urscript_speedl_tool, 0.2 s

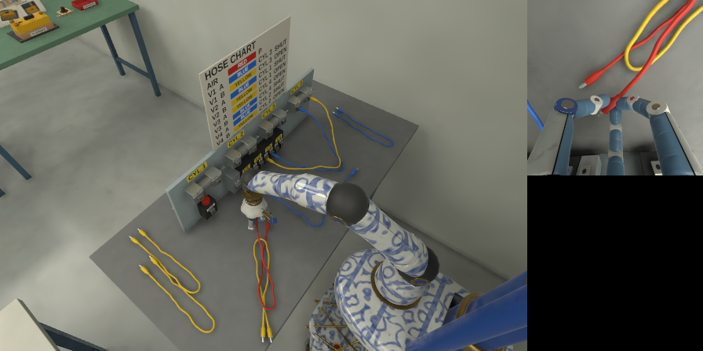R -34 994 559, 0 100 0, -96 0 -27, 8, tips 0 -17 144, 8 6 141, -8 5 142. Base. Camera 1042, 0 79 61, 100 0 0

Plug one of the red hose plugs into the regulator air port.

speedl(in_tool([0.000, 0.028, -0.039, -0.01, -0.03, -0.23]), a=5)
rq_move(255)
set_thumb([0.000, 0.000, 0.000])
set_index([0.000, 0.000, 0.000])
set_middle([0.000, 0.000, 0.000])
set_base([0.000, 0.000, 0.00])
